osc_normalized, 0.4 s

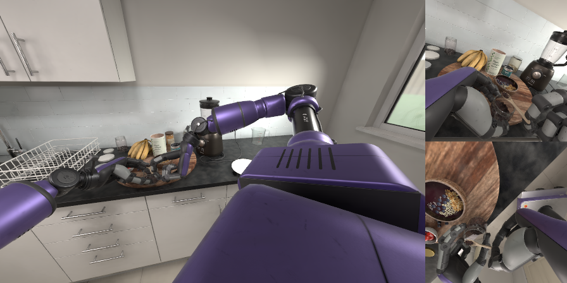R 680 -400 130, 61 77 -21, -32 -1 -95, 0, tips 29 71 195, 33 93 198, 12 79 110, -17 75 98, -39 74 89. L 761 -417 71, -48 -68 -56, -81 58 0, 74, tips 26 -30 218, 41 -132 220, 11 -129 219, -17 -75 98, -39 -74 89. Camera 109 -77 569, 50 -76 -41, -83 -55 1

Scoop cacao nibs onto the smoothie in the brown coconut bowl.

[0.113, -0.240, 0.087, 0.028, 0.048, -0.170, 1.00, 0.000, 0.000, 0.000, 0.000, 0.000, 0.000, 0.000, 0.000, 0.000, 0.000, 0.000, 0.000, 0.000, 0.000, 0.000, 0.000, 0.000, 0.000, 0.000, 0.000, 0.000, 0.29, 0.000, 0.000, 0.000, 0.000, 0.000, 0.000, 0.000, 0.000, 0.000, 0.000, 0.000, 0.000, 0.000, 0.000, 0.000]
